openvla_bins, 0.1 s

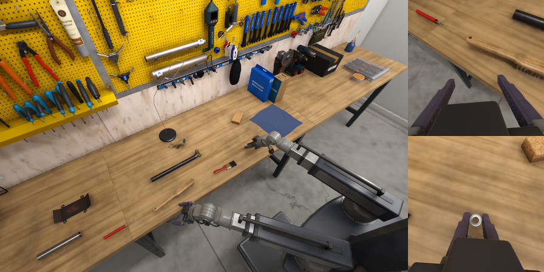R 286 65 1225, -38 22 90, 70 -56 44, 22. L -135 392 939, -63 32 71, 30 -74 60, 80. Camera 1930, -1 -63 -78

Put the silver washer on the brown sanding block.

128 128 129 128 128 128 1 127 128 129 128 128 128 255
